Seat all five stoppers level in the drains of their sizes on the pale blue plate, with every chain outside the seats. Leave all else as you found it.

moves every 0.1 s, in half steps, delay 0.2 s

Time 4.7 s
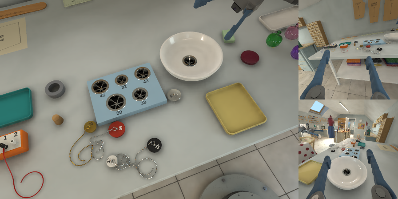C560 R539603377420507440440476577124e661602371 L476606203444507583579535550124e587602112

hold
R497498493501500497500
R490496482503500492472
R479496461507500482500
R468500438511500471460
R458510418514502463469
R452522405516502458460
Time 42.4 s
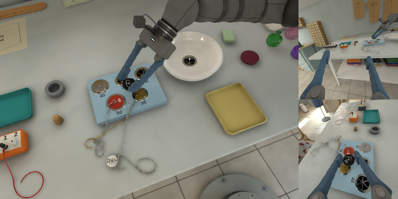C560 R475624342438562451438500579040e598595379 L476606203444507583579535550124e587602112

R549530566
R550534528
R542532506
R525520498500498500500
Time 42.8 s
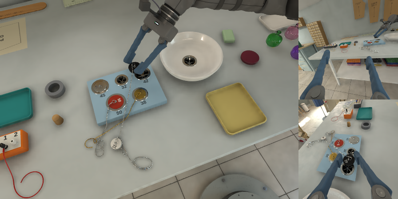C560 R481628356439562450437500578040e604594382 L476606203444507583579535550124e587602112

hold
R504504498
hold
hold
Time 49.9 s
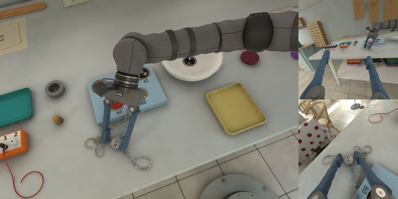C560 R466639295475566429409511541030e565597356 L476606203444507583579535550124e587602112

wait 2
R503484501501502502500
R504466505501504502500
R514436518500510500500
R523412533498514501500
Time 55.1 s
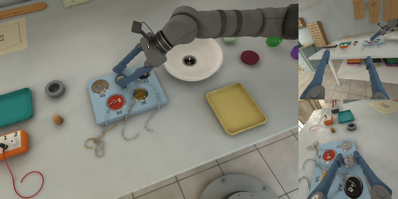C560 R466634350422558478472500596039e599604374 L476606203444507583579535550124e587602112

R498486501
R498494501
R500502500
R500510500
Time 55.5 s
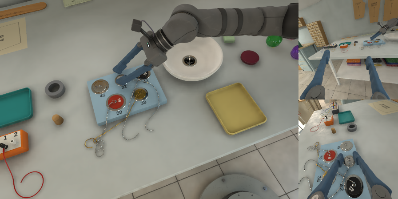C560 R466632350422558478472500596014e599604374 L476606203444507583579535550124e587602112

R500516500
R500518500
R500518500
hold
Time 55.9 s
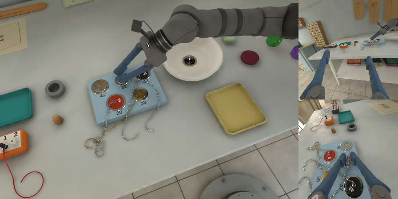C560 R466634350422558478472500596014e599604374 L476606203444507583579535550124e587602112

R500514500
hold
hold
R502500499
R504484500499500498513
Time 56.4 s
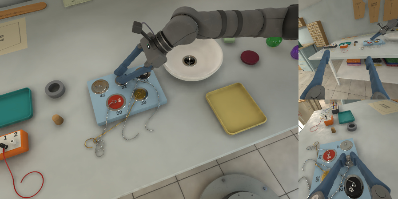C560 R466634350421558478472500596014e600605374 L476606203444507583579535550124e587602112

R514454498
R525422498500500500527
R542402497
R559396494500500500515
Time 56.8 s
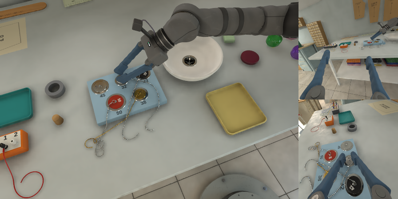C560 R468629350422558478473500596040e601602376 L476606203444507583579535550124e587602112

R577402492499500503500
R594412489e574460540
R607428490499498503500
R615446489499498503500
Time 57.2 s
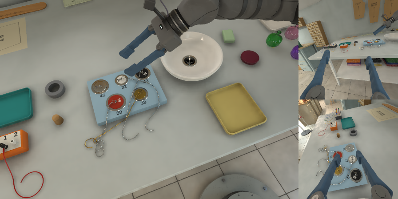C560 R479613349421557478473500596055e609595383 L476606203444507583579535550124e587602112

R617468488
R613484488499498503500
R587494488
R555498491
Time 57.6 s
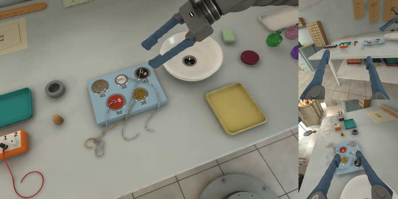C560 R497606347420556478473500596055e626588388 L476606203444507583579535550124e587602112

R527500492
R512500497
hold
hold
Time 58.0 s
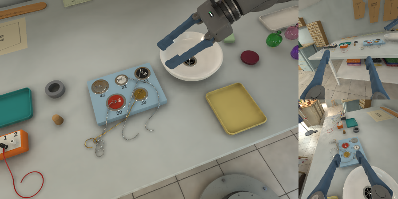C560 R504606346420556477473500596055e633584389 L476606203444507583579535550124e587602112

hold
R500500500
hold
hold
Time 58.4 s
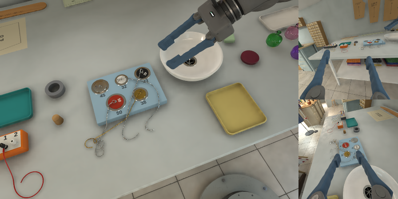C560 R504606346420556477472500596055e633583389 L476606203444507583579535550124e587602112

hold
hold
hold
hold
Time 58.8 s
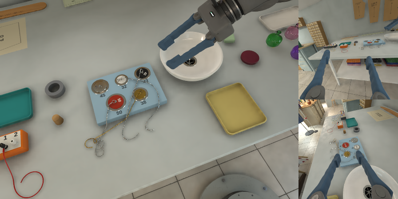C560 R504606346420556477472500596055e633583389 L476606203444507583579535550124e587602112

done
